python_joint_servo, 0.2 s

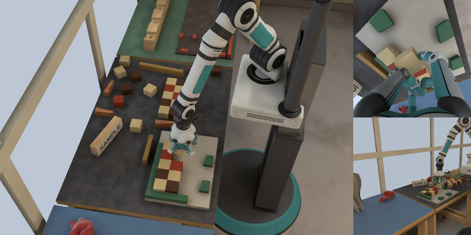R joints -50 29 124 -1 26 -46, 334 323 112, 1 -1 -100, -12 99 -1, 39, tips 0 28 100, 31 -9 150, 16 22 109, -16 22 109, -30 -9 150. Torso joints 771. Base. Camera 96 1303 1467, 17 -63 -76, -97 -25 -1
arm.servo_j([-0.871, 0.505, 2.172, -0.023, 0.462, -0.798])
arm.gripper.move(0.039)
arm.move_thumb(0.000, 0.028, 0.100)
arm.move_index(0.031, -0.009, 0.150)
arm.move_middle(0.016, 0.022, 0.109)
arm.move_ring(-0.016, 0.022, 0.109)
arm.move_little(-0.030, -0.009, 0.150)
torso.move(0.771)
base.move(0.000, 0.000, 0.000)

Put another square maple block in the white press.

arm.servo_j([-0.908, 0.530, 2.168, 0.002, 0.444, -0.758])
arm.move_index(0.022, -0.008, 0.148)
arm.move_little(-0.021, -0.008, 0.147)
